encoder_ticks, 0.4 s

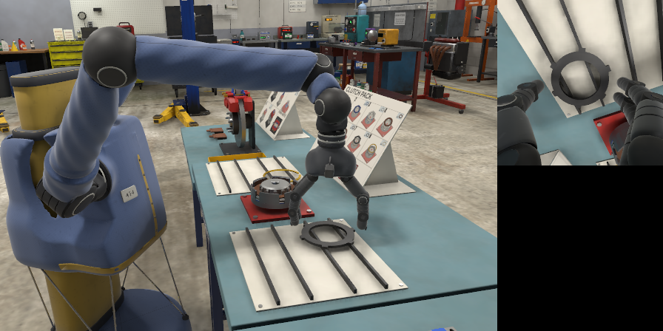R joints 142 22 -140 83 -74 49 -47, 841 -261 897, 0 -1 -100, -100 -5 0, 130, tips 0 -77 177, 15 76 178, -15 75 178. Torso joints 275. Base. Camera 960 -1171 1340, -31 90 -32, 95 32 -3
3661,2296,455,2987,1210,2604,1518,130,0,-77,177,15,76,178,-15,75,178,275,0,0,2048

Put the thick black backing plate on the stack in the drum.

3639,2311,466,3006,1225,2580,1539,130,0,-77,177,15,75,178,-15,75,178,275,0,0,2048
